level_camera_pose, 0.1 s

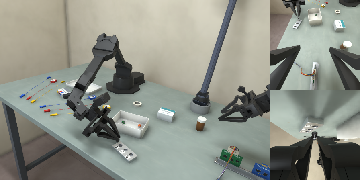R -30 441 565, 83 49 -26, 31 0 95, 10. L 316 309 541, -63 72 29, 50 9 86, 66. Camera 1290, 3 41 91, 100 -8 0
R493610391583549474531500595010 L579577385437572529550509586066

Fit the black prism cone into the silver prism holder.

R493611391583549473531500595006
